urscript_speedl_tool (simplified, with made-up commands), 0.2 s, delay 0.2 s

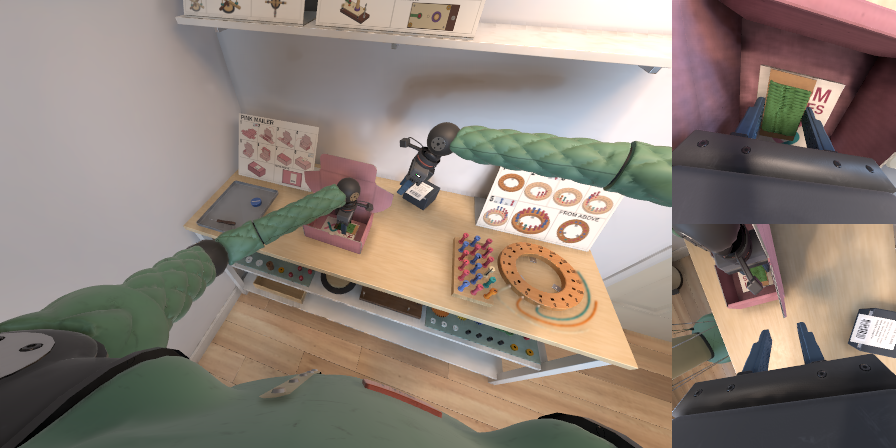R 231 548 612, -32 94 11, 38 2 92, 37. L 42 774 616, 0 100 -1, -38 0 -93, 51. Head 8 50. Camera 800, 0 78 63, 100 0 0

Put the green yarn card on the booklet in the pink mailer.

right: speedl(in_tool([0.000, 0.000, 0.000, 0.00, 0.00, 0.00]), a=5)
right: rq_move(170)
left: speedl(in_tool([-0.009, -0.001, -0.001, 0.00, 0.00, 0.00]), a=5)
left: rq_move(167)
set_head([0.00, 0.00])
